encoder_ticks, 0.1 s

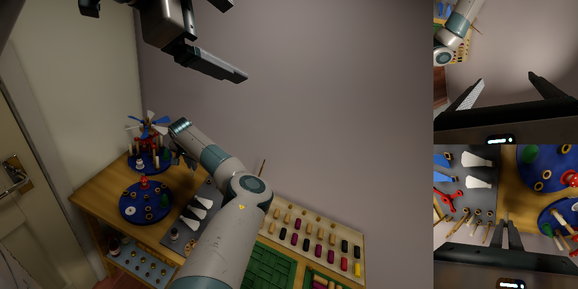R joints 79 -6 -92 68 -119 76 -113, 702 169 920, 36 6 -93, -19 98 -1, 13. L joints 135 18 -75 117 77 -94 46, 518 -38 1504, 87 -20 -44, 46 64 61, 128. Torso joints 762. Base. Camera 163 -259 1610, 66 40 -63, 60 -79 12
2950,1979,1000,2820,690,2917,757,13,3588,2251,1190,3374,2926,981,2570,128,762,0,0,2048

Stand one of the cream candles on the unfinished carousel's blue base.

2953,1954,992,2909,679,2969,860,0,3588,2251,1189,3374,2925,981,2570,128,762,0,0,2048
